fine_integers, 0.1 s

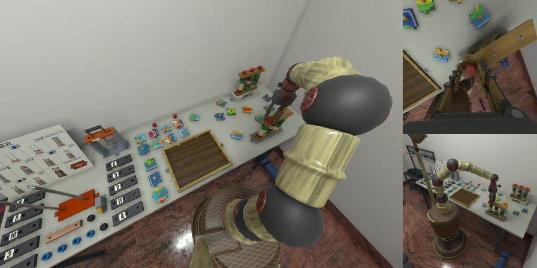R 498 -311 219, -1 -1 -100, -21 -98 1, 42. Base. Head -9 56. Camera 46 177 823, 55 -9 -83, -16 -99 0
49832,-31127,21939,31170,-3277,-148,4152,0,0,0,-1593,9767

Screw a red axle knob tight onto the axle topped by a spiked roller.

49851,-31127,21964,31164,3690,-126,4151,3,-5,-1,-1595,9767
